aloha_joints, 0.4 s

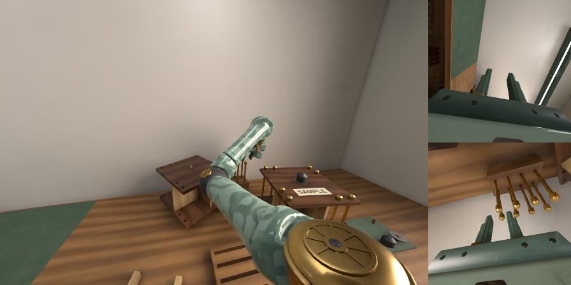R joints 93 28 66 92 84 131 78, 381 -733 956, 34 -39 -85, 74 67 -1, 30. L joints 120 103 -107 97 -13 52 -19, 531 475 1007, 77 -63 0, 0 1 100, 34. Torso joints 169. Base. Head -60 18. Camera 194 -81 1245, 48 -83 -30, -87 -50 0
[2.097, 1.793, -1.865, 1.692, -0.228, 0.910, -0.331, 0.31, 1.628, 0.483, 1.148, 1.611, 1.468, 2.292, 1.356, 0.27, 0.169, 0.000, 0.000, 0.000, -1.047, 0.309]

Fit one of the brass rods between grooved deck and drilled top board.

[2.097, 1.793, -1.865, 1.692, -0.228, 0.911, -0.331, 0.31, 1.575, 0.477, 1.178, 1.601, 1.538, 2.254, 1.399, 0.27, 0.169, 0.000, 0.000, 0.000, -1.045, 0.309]
